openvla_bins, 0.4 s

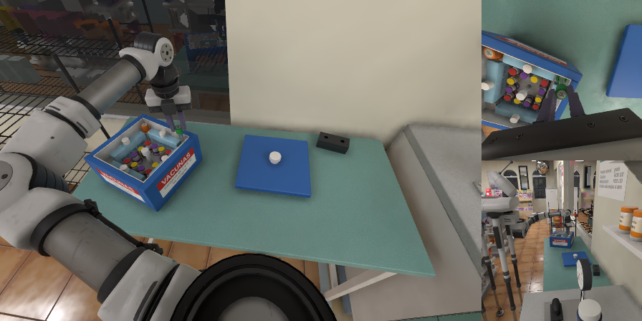R -191 -103 642, 1 64 77, 99 -11 8, 22. Base. Head 8 50. Camera 600, 0 -64 -77

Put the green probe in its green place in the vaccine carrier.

128 133 134 128 128 128 33 128 128 128 128 128
